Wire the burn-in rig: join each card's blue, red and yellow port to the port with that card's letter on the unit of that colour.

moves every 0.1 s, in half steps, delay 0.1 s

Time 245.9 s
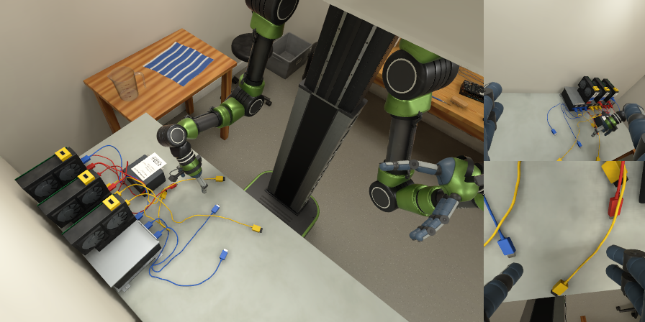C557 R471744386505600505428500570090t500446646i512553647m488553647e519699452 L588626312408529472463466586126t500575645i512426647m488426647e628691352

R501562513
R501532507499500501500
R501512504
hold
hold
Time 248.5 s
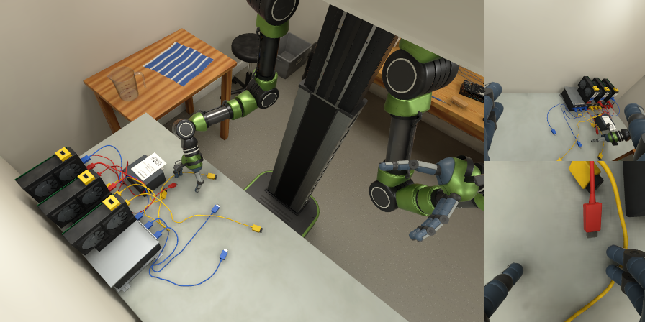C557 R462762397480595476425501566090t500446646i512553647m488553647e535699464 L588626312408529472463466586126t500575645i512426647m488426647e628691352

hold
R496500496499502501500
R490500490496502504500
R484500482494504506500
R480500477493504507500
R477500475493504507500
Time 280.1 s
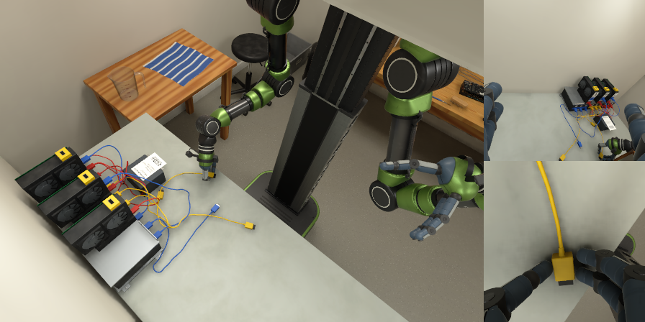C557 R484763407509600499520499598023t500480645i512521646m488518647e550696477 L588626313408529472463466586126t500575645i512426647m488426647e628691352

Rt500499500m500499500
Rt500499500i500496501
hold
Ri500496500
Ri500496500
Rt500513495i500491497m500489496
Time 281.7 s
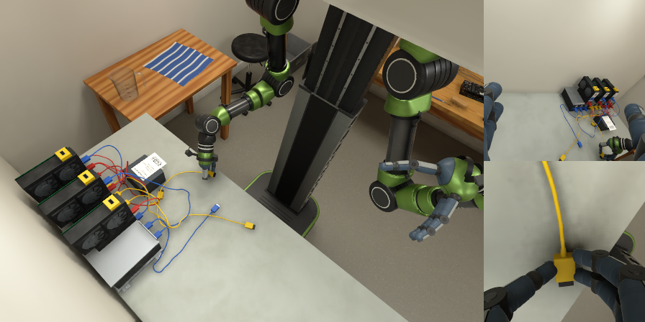C557 R484760407509600498520500598015t500484643i512517646m488516646e550696477 L588626312408529472463466586126t500575645i512426647m488426647e628691352

R500476503
hold
hold
hold
hold
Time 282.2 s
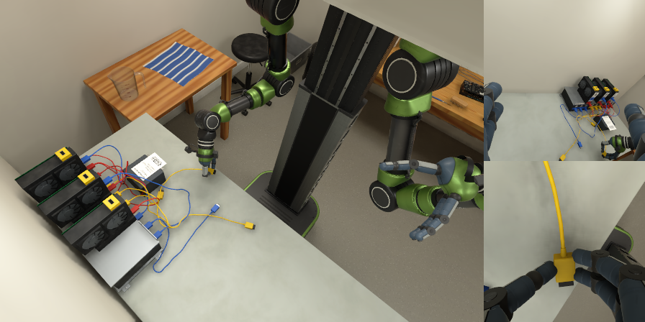C557 R484756407509600498520500598015t500484643i512517646m488516646e550695478 L588626312408529472463466586126t500575645i512426647m488426647e628691352

R493482499497500506500
R482460493493500510500
R463424483486500520500
R445394476479498530500t500529484i500473487
R426372466475492540500
R412364463473488547500
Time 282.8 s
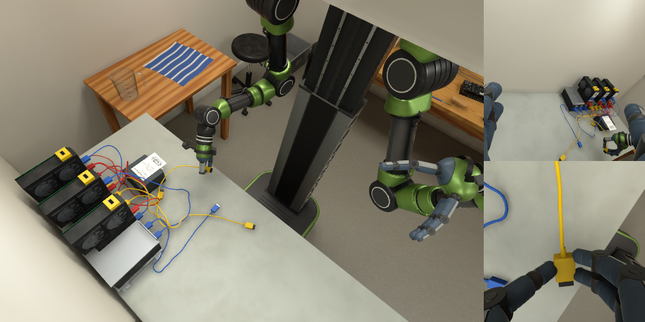C557 R479747404501600493519507598015t500484643i512517646m488516646e551695478 L588626312408529472463466586126t500575645i512426647m488426647e628691352

R400364459473482552500
R391370456475478557500
R384376455476474561500
R377382453479470566500
R373388452482466572500
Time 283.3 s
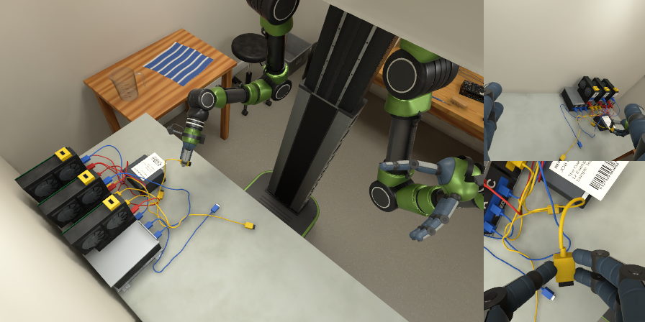C557 R460722396471592475502527596015t500484643i512517646m488516646e547697473 L588626312408529472463466586126t500575645i512426647m488426647e628691352

R370396446483464576500
R367406441484462581500
R363416433486460585500
R359432426486460588500
R356448418486460591500t500528485m500471485
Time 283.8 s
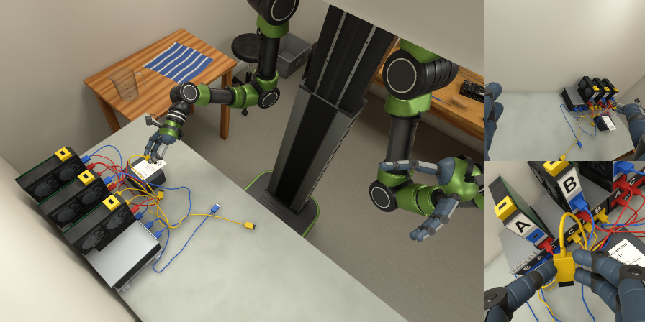C557 R435702384440566455465530589015t500484643i512517646m488516646e534699464 L588626312408529472463466586126t500575645i512426647m488426647e628691352

R356468412484464592500
R360482411484468589500
R371492428486474576500
R384498455489482562500
R405504490493488541500
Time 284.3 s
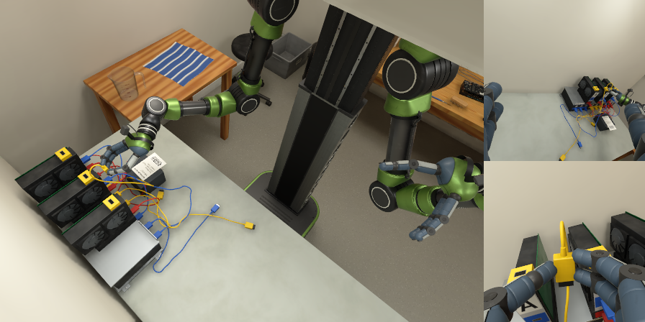C557 R408695367428522434434508575015t500484643i512517646m488516646e513698454 L588626312408529472463466586126t500575645i512426647m488426647e628691352

R424504517
R443504531
R462502530
R476502521
hold
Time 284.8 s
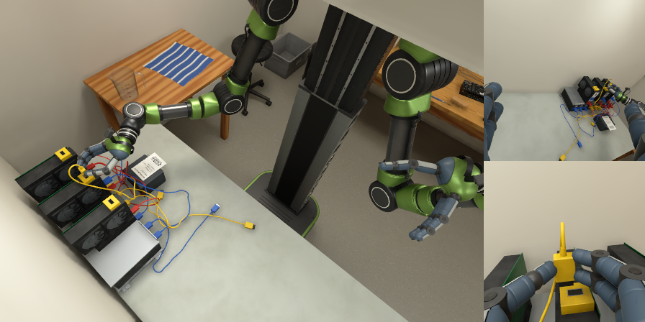C557 R393696368429507430430498571015t500484643i512517646m488516646e501695450 L588626313408529472463466586126t500575645i512426647m488426647e628691352

hold
hold
hold
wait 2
R503506503497502503500
R506514503494502506500
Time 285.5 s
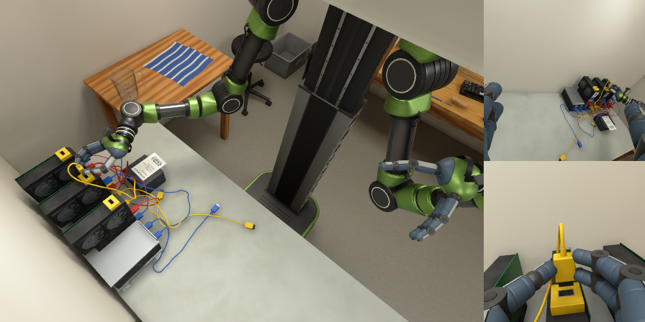C557 R391696369429507430430498571015t500484643i512517646m488516646e500694450 L588626313408529472463466586126t500575645i512426647m488426647e628691352

R506522503494502506500
R503522503496502504500
R500518500
R497512497
R497512497
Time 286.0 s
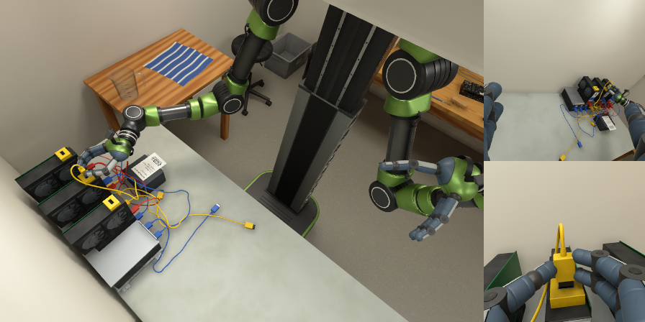C557 R391699369428503431431498572015t500484643i512517646m488516646e501695451 L588626312408529472463466586126t500575645i512426647m488426647e628691352

R499516499
R500528500501500499500
R500542500504500496500t500528486i500473486
R499554499506500494500
R499560499507500493500t500530483i500474488m500473487
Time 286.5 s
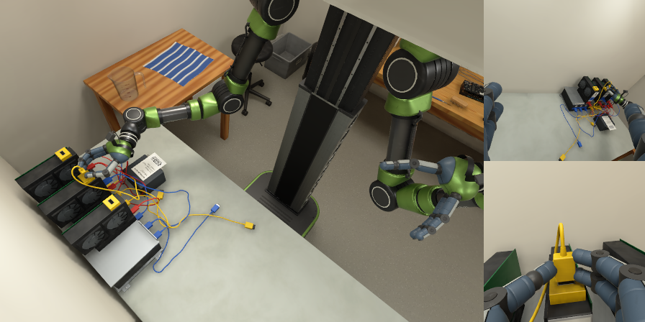C557 R391701369428503431431497572015t500484643i512517645m488516646e500694450 L589626313408529472463466586126t500575645i512426647m488426647e628690352

R499554499
R500550500
R499534501503500492500
R499518501500500494500
R499506501499500496500
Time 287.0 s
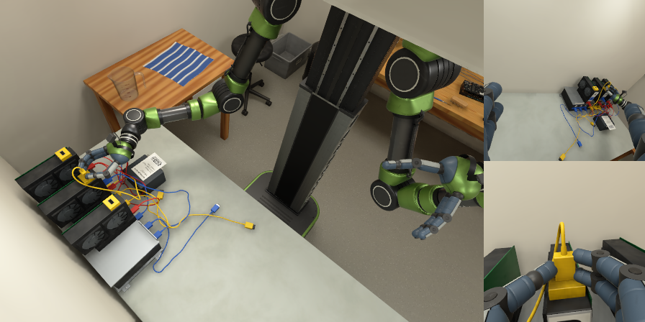C557 R391702369427503431431496572015t500484643i512517646m488516646e499694450 L590626313408529472463466586126t500575645i512426647m488426647e628691352

R500498500
R500496500499500499500
hold
hold
hold
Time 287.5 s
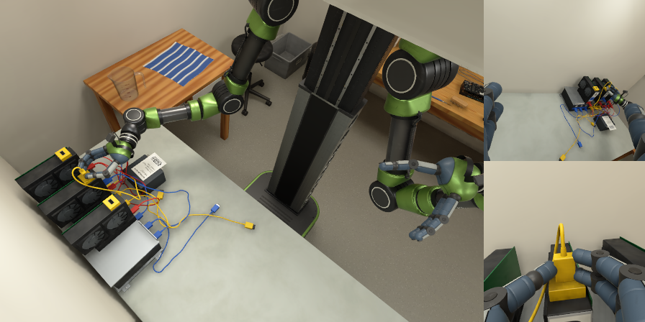C557 R391702369427504431431497573015t500484643i512517646m488516646e500695450 L588626312408529472463466586126t500575645i512426647m488426647e628691351

Rt500523488i500480492m500479491
Rt500508497i500493498m500492498
Rt500499500i500501500m500501500
Rt500498500i500502500m500502500
Rt500497500i500503500m500503500
hold
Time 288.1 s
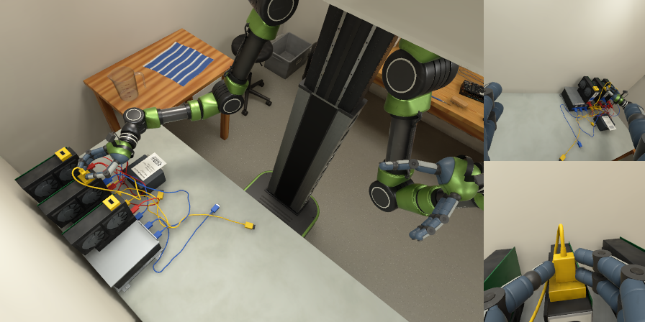C557 R391702369427503431431497573020t500482644i512519646m488518646e500694450 L588626313408529472463466586126t500575645i512426647m488426647e628691352

R500498503
Rt500501500
R501498504t500501500m500501500
R507496510
R514490517
R527476530501500504500
R540464542507500510500
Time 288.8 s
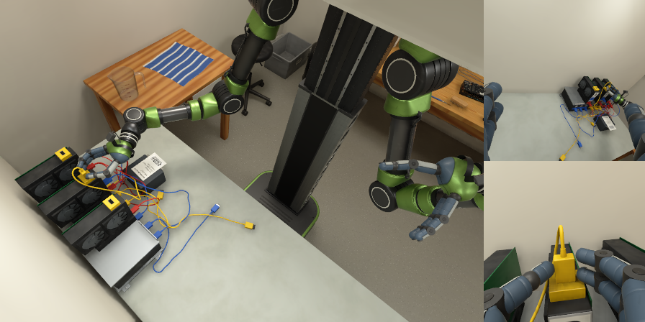C557 R392701370427504431431497572023t500481644i512521646m488520647e502695451 L588626312408529472463466586126t500575645i512426647m488426647e628691352

R551462554518500527500t500499500i500501500m500502500
R559470559531500545500t500497501i500502500
R564486561545498565500t500496501m500502500
R565500559555496578500t500497501
R566510558564492586500t500498501m500501500
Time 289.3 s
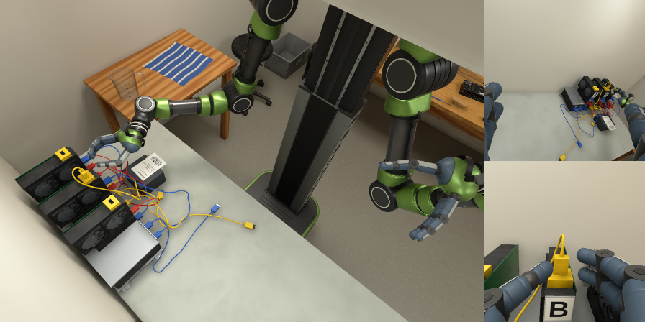C557 R401696378427499431434475571026t500479644i512522646m488522647e511698456 L588626313408529472463466586126t500575645i512426647m488426647e628691352

R566516558569490586500t500494501i500505500m500505500
R568520557573486588500t500486501i500513500m500513500
R571522554576482585500t500479500i500521500m500521500
R572528547578476581500t500474500i500526500m500526500
R572532541579472576500
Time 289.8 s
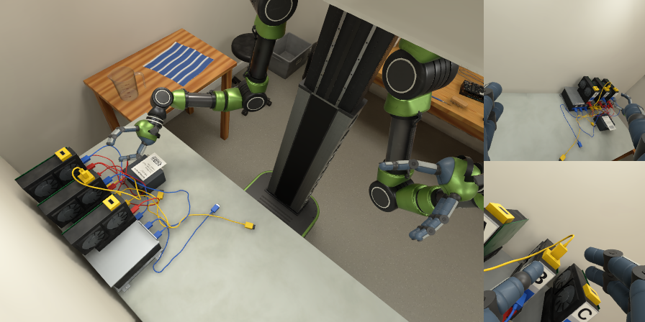C557 R415699390437492423465414537059t500461646i512537647m488537647e528699461 L588626312408529472463466586126t500575645i512426647m488426647e628691352

R571538528582466571500
R569544518582460568500
R565548506583454564500
R562552497582448559500
R557552489583444555500
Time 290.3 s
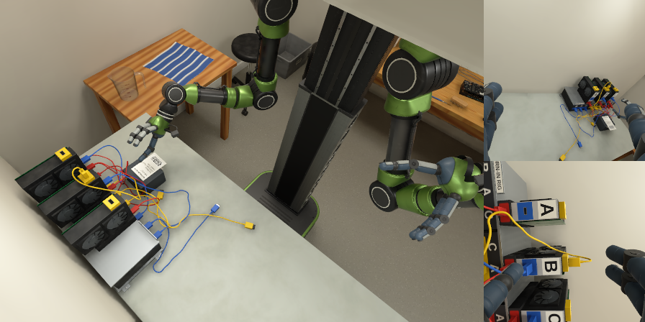C557 R428707393458512410508402483089t500446645i512552646m488552647e535699463 L588626312408529472463466586126t500575645i512426647m488426647e628691352

R552554482582440554500
R547554476581436550500
R545554472581432547500
R540554469581430544500
R538556467582430540500
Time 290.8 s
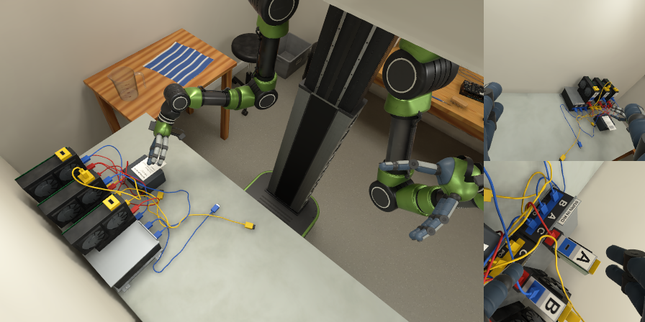C557 R437717389481546413548427451089t500446645i512552646m488552647e533699463 L588626312408529472463466586126t500575645i512426647m488426647e628691352

R531558466582428537500
R525560463582428534500
R517562460583428530500
R510562459586430527500
R503560458586432521500
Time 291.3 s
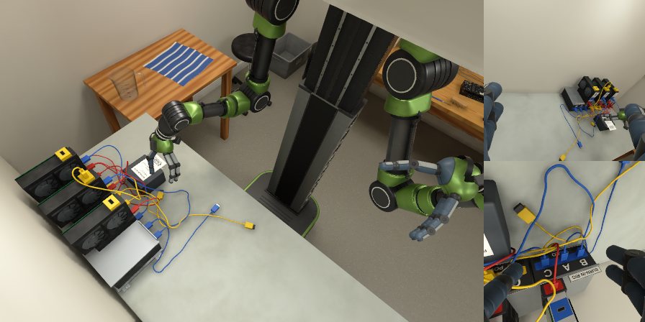C557 R444730383500583445585471455089t500446645i512552646m488552647e525699458 L588626312408529472463466586126t500575645i512426647m488426647e628691352

R497556460583436518500
R496546467569448513500
R496534476552462510500
R499518487533478504500
R499508496517488503500
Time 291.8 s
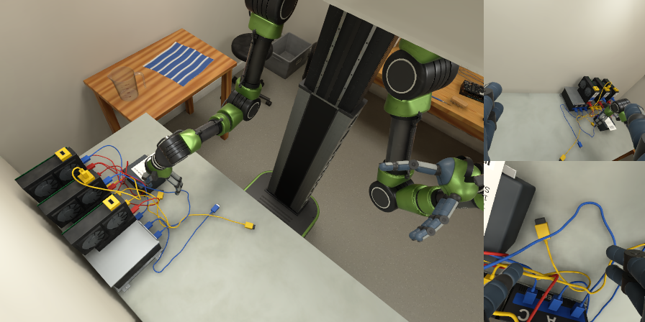C557 R444740377501600493599498484089t500446645i512552646m488552647e515697444 L588626312409529472463466586126t500575645i512426647m488426647e628691352

R500502500
hold
hold
hold
R500516503t500501500i500499500m500499500
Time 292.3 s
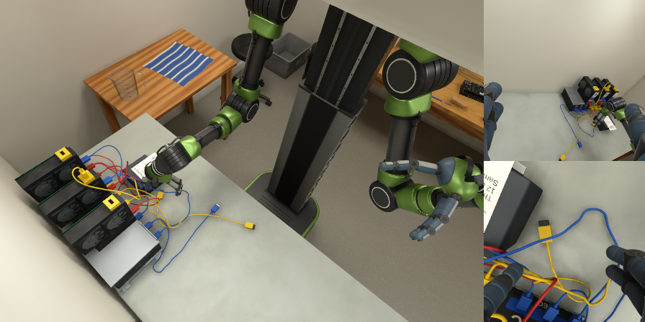C557 R444742376500600501599500489089t500446645i512552646m488552647e514696442 L588626312408529472463466586126t500575645i512426647m488426647e628691352

R499534504t500511500i500491500m500492500
R499556504t500503500i500496500m500497500
R497570506497500500500t500511500i500491500m500492500
R497576508t500499500i500501500m500500499
R499574516t500498500m500501500
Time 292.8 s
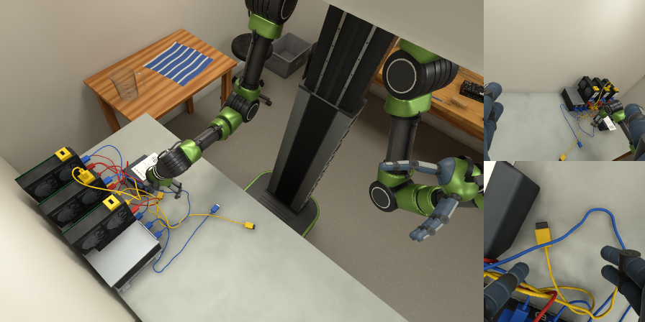C557 R443750376500600501599500489074t500454646i512545646m488546647e514696442 L588626312408529472463466586126t500575645i512426647m488426647e628691352

R499564521499498501500i500503500m500502500
R499556524
R497544523
R497534517
R499524513
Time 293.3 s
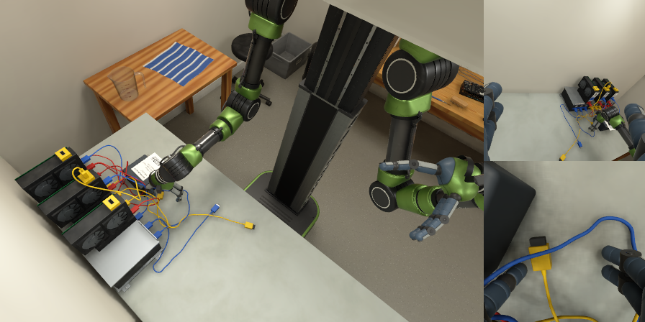C557 R443761379499600500600501490080t500450646i512548646m488548647e515697444 L588626312408529472463466586126t500575645i512426647m488426647e628691352

Rt500501500
hold
Rt500504500i500498500m500497500
R500502506t500508500i500494500m500494500
Rt500503500i500498500m500498500
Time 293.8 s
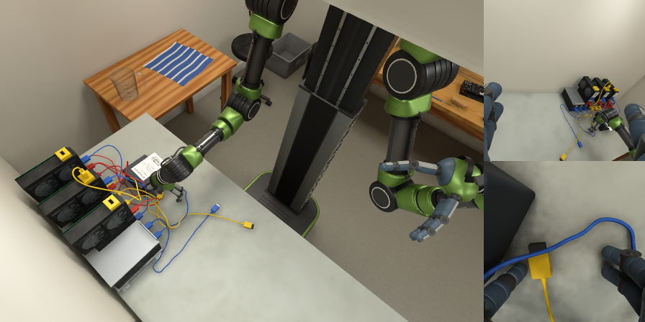C557 R443763380499600500600501491078t500452645i512547646m488547647e515697445 L588626312408529472463466586126t500575645i512426647m488426647e628691352

Rt500509500i500492500m500493500
Rt500501500i500499500m500499500
Rt500504500i500497500m500497500
Rt500501500m500499500
Rt500505500i500496500m500496500
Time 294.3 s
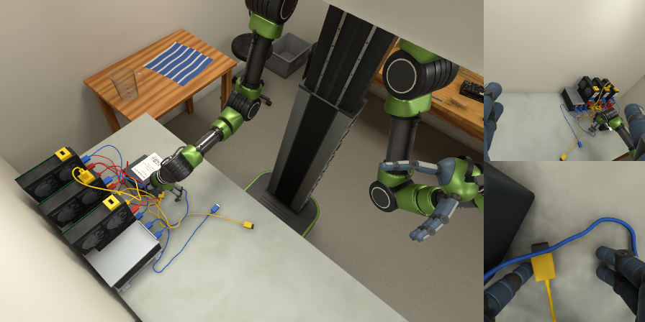C557 R443763380499600500600501490066t500458645i512542646m488542647e515697445 L588626312408529472463466586126t500575645i512426647m488426647e628691352

Rt500503500i500497500m500497500
Rt500507499i500494500m500494500
Rt500519496i500486498m500485498
Rt500505500i500496500m500496500
Rt500499501
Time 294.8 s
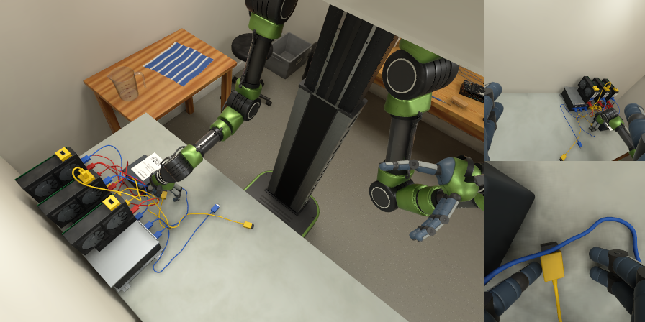C557 R443763380499600500600501490043t500471644i512532646m488531646e515697445 L588626312408529472463466586126t500575645i512426647m488426647e628691352

Rt500491502
Rt500493501
Rt500495501
Rt500499500
Rt500509498i500494499m500494499
Rt500504499i500497500m500497500
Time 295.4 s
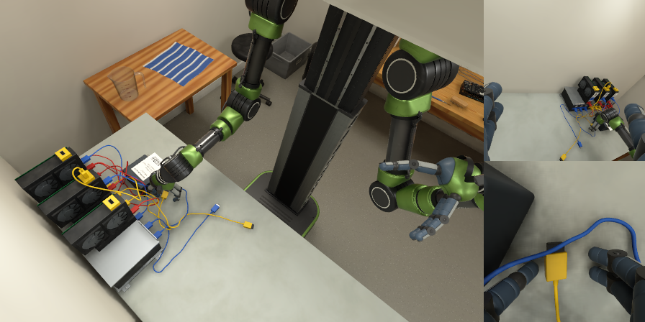C557 R443763380500600500600500490054t500463646i512534646m488534647e515697445 L588626312408529472463466586126t500575645i512426647m488426647e628691352

Rt500510498i500492499m500492499
Rt500518495i500485497m500485497
Rt500503500i500497500m500497500
Rt500509498i500492499m500492499
Rt500493503i500504502m500504502
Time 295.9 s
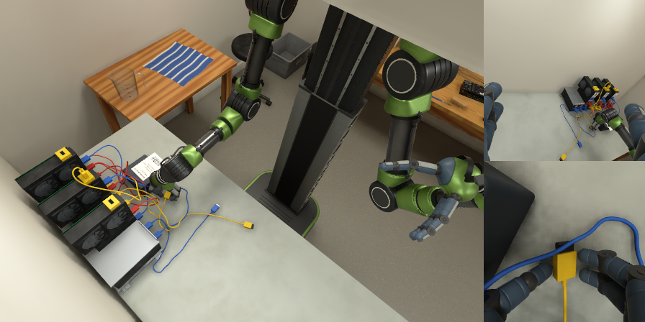C557 R443763380500600500600500490028t500478643i512523645m488523645e515697445 L588626312408529472463466586126t500575645i512426647m488426647e628691352

Rt500498502i500500501m500500501
Rt500502501i500498500m500498500
Rt500513496i500490497m500490497
Rt500499500i500501500m500501500
Rt500497501i500502501m500500501
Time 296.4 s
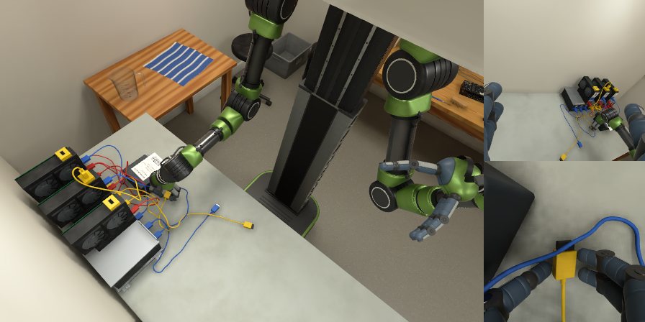C557 R443763380500600500600500490020t500482643i512519645m488518645e515697445 L588626312408529472463466586126t500575645i512426647m488426647e628691352

Rt500506499i500495500m500496500
Rt500519493i500485496m500486496
Rt500528486i500478491m500479491
Rt500526486i500478491m500479491
Rt500525487
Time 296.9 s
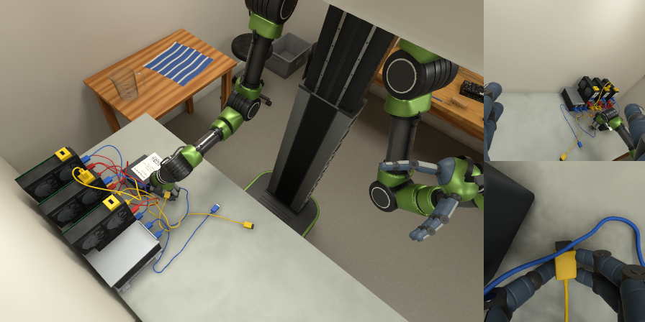C557 R443763380500600500600500490017t500484643i512518646m488517645e515697445 L588626312408529472463466586126t500575645i512426647m488426647e628691352

Rt500527486i500476490m500477490
Rt500528484i500475489m500476489
Rt500529484
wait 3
R511498497500508500500
R523498489500516500500
R537498483500524500500
R545498477500528500500
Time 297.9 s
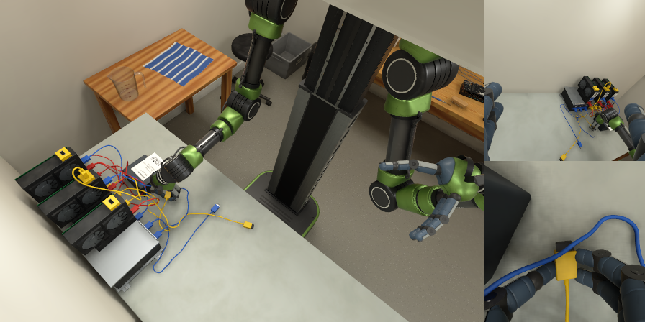C557 R444763380500600500599500488016t500485643i512518645m488517645e515697445 L588626312408529472463466586126t500575645i512426647m488426647e628691352

R551498475500532500500
R551498475500532500500t500528484
R541500479499526499500t500520490i500482493m500483493
R528500486499518499500t500504499i500495499m500497499
Rt500491503i500505501m500506501
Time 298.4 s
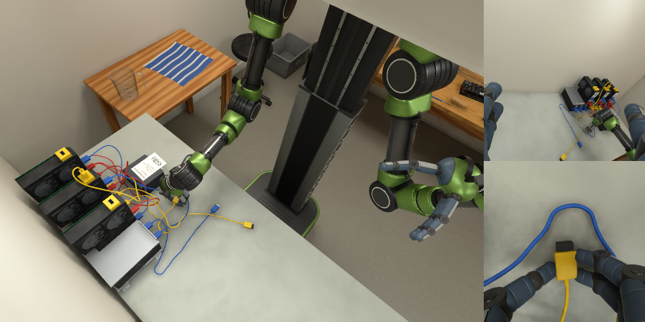C557 R453763375499600500595500468016t500484643i512518645m488517645e516696441 L588626312408529472463466586126t500575645i512426647m488426647e628691352

Rt500490503i500506501m500508502
R501500501500502500500t500490503i500507501m500508502
Rt500495501i500504501m500504501
R500498503i500501500
R500496503
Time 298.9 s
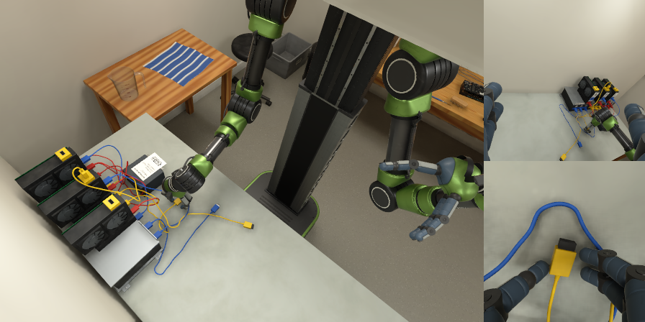C557 R454763374500600500594500465034t500474646i512525647m488525647e516696441 L588626312408529472463466586126t500575645i512426647m488426647e628691352

R500482503
R500464503t500501500
R500436503
R500414503
R500406503
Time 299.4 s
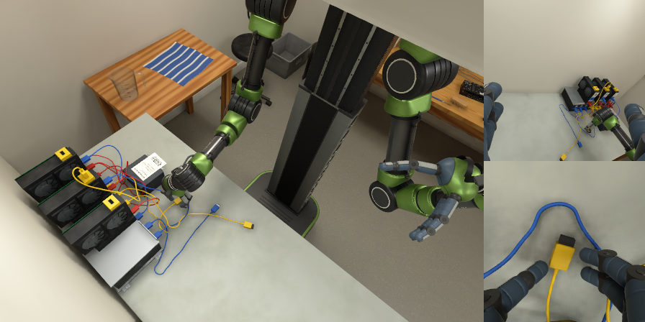C557 R454759374500600500594500465033t500474646i512524647m488525647e516697441 L588626312408529472463466586126t500575645i512426647m488426647e628691352

R500414503
R500440503
hold
R500484503
hold
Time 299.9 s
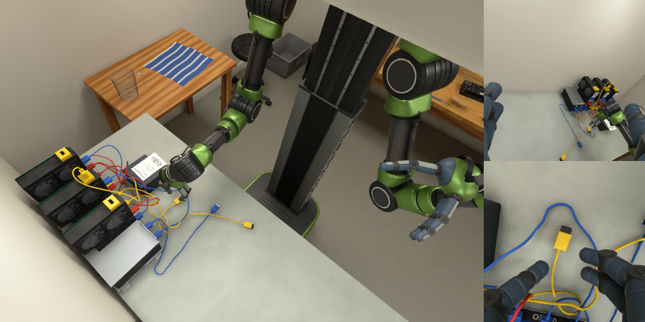C557 R454745374500600500594500465033t500474646i512524647m488525647e516697441 L588626312408529472463466586126t500575645i512426647m488426647e628691352

hold
hold
R518498496499486499500t500502500m500499500
R542496489494470497500i500499500m500498500
R583492476492444494500
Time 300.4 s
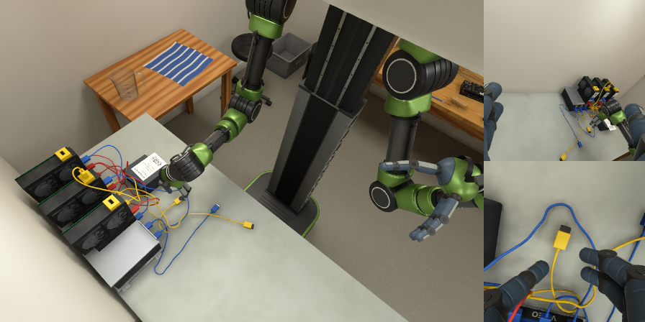C557 R455745374500600500594500467032t500475646i512524647m488524647e517697441 L588626312408529472463466586126t500575645i512426647m488426647e628691352

R617486465487418493500
R647486458487398493500i500499500
R661488452489388494500
R668492451489382497500
R671498448487380499500
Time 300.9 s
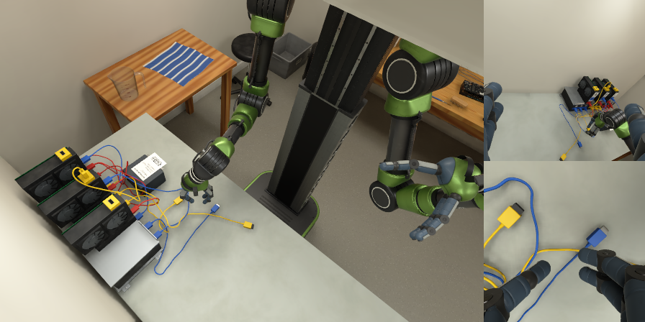C557 R479743366506600495597496522030t500476646i512523646m488523647e524699451 L588626312408529472463466586126t500575645i512426647m488426647e628691352

R674508448487380501500
R673522446489382503500
R663544451492390503500
R646562456496400501500
R615568468499420501500
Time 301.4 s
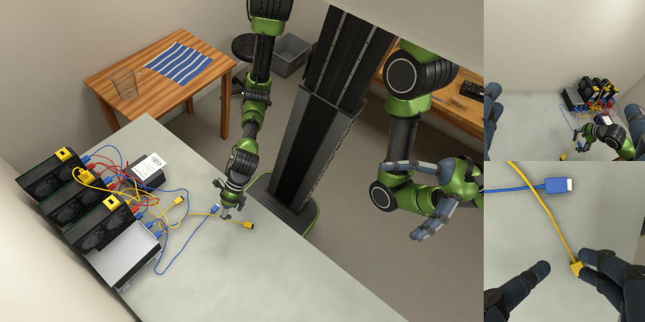C557 R511746356508600495555500584030t500476646i512523646m488523647e528699459 L588626312408529472463466586126t500575645i512426647m488426647e628691352

R581560476500442500500
R547540487500466500500
R523522494
hold
hold
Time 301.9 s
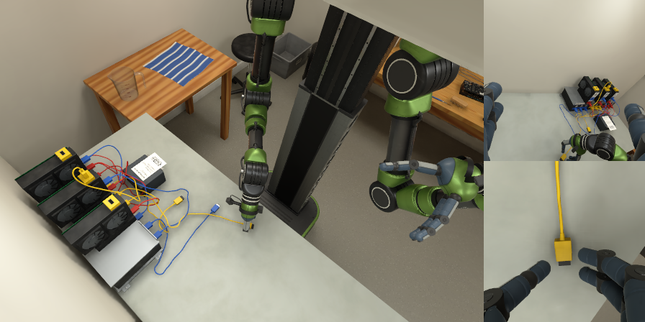C557 R524755352508600498526500597030t500476646i512523646m488523647e528699457 L588626312408529472463466586126t500575645i512426647m488426647e628691352

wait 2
R500500503 L500496503
Re500490500 L500488503e500490500
R500502503e499478499 L500478503e500478500
Re500466497 L500466506e499466501
Re500458497 L500458506e499460501
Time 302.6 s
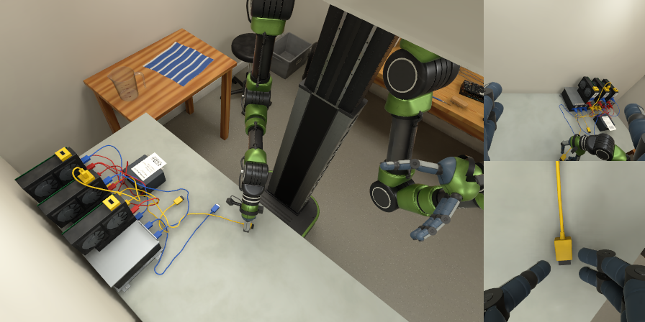C557 R524756352509600498526500597030t500476646i512523646m488523647e528697456 L588625312408529472463466586126t500575645i512426647m488426647e628688351

R500498503e499456496 L500456506e499456501
Re499458496 L500458503e499458501
Re499464496 L500466503e499466501
R500498503 L500476503
hold
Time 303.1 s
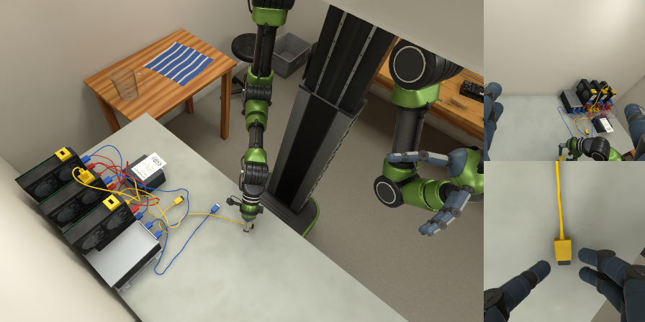C557 R524756352509600498526500597030t500476646i512523646m488523647e528691456 L588618312408529472463466586126t500575645i512426647m488426647e628682352

hold
hold
hold
R494518503500504500500
R489536506500506500500
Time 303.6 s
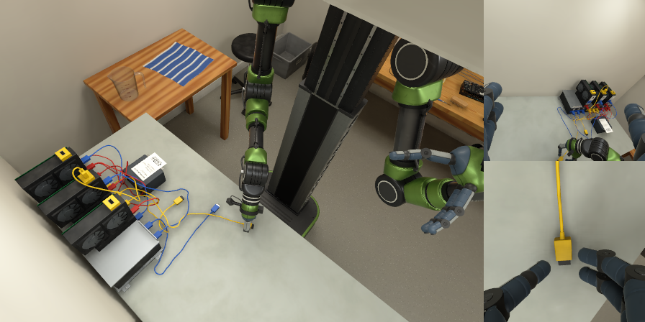C557 R524756352509600498526500597030t500476646i512523646m488523647e528689456 L588616312408529472463466586126t500575645i512426647m488426647e628680352

R489548506
R493546504499504501500
R497532503
hold
R500508503
